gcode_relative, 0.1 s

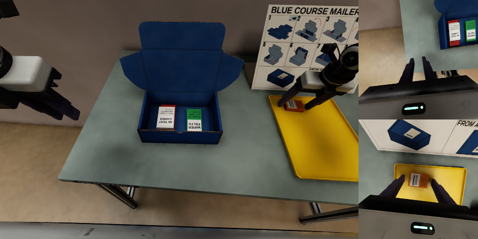R 572 -426 22, 25 -3 -97, -11 -99 0, 92. L 374 273 192, 26 0 -97, 0 -100 0, 28. Base. Head 2 54. Camera 143 2 496, 59 2 -81, 3 -100 0

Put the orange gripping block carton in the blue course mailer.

T1 G91 G1 X0.0 Y0.0 Z0.0 A0.0 B0.0 C0.0 S52.0
